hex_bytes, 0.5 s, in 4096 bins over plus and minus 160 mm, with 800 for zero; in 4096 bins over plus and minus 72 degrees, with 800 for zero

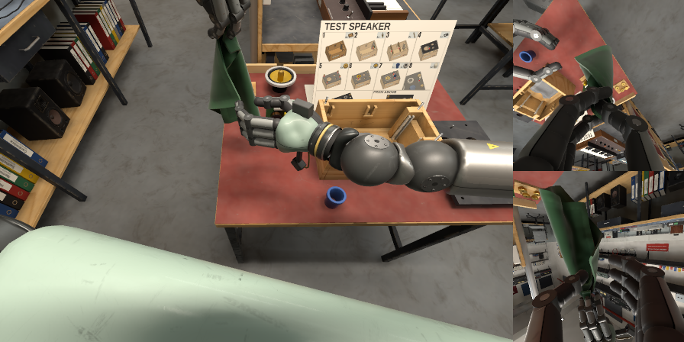R -7 313 341, -74 17 65, -66 0 -75, 31, tips 0 -25 145, 23 24 147, 0 24 147, -23 24 147. L -57 200 430, 9 96 25, -75 -10 65, 0, tips 0 3 143, 23 10 141, 0 -12 149, -23 5 142. Base. Camera 1404, 0 85 53, 100 0 0

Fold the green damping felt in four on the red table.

8157DC852800800800C08800800800800800800800800800800800800800800800800800800FFF800800800800800800800800800800800800800800800
